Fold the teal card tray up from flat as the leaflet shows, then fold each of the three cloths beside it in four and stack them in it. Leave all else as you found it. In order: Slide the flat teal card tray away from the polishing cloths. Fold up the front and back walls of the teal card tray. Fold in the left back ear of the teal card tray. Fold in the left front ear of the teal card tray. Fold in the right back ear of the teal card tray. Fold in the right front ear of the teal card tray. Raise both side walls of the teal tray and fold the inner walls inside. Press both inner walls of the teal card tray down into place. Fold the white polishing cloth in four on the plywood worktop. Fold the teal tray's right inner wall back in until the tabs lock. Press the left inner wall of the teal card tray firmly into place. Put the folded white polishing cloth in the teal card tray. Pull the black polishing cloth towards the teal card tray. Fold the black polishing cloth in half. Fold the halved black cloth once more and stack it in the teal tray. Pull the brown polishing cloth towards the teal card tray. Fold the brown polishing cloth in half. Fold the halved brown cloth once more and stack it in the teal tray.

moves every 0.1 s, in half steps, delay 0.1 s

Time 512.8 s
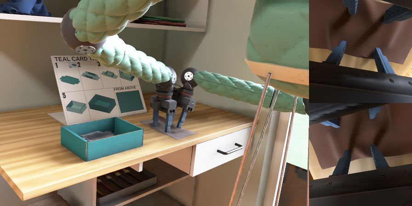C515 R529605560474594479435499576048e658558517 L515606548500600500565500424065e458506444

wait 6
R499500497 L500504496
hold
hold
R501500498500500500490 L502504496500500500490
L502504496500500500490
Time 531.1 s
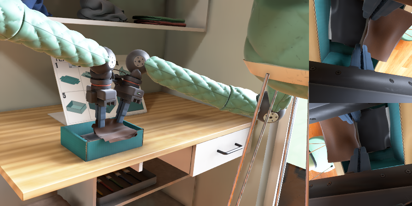C515 R475586501475594477432500574003e611565515 L461586489501600500568500426003e415486380

R488506514 L488506514
R491502509 L493504510
R498500504
R502498501 L500498500
hold
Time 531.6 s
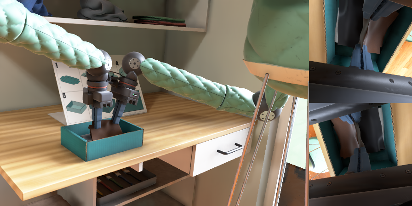C515 R472588504475594477432500574003e609564516 L458589493500600500568500427003e416487383

hold
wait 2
R499500502 L500500500
R497504505 L498504504
R496508507 L494508506e506504519
R493512508 L493510510
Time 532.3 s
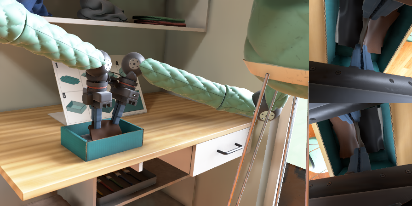C515 R471589505475594477432500574003e609564516 L458589493500600500568500426003e416488383

R493512510 L493512510
R493512510 L493514508
R493512508 L491512509
R493512508 L491510509
R493512510 L493510508
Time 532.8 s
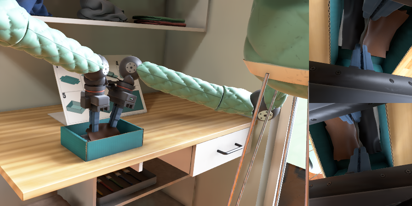C515 R469593508475594477432500574003e607564516 L455593496500600500568500426003e417489385

R493512510 L493512508
R494512511 L493514508
R493510508 L493514508
R494508506 L494510506
R498506504 L498506504
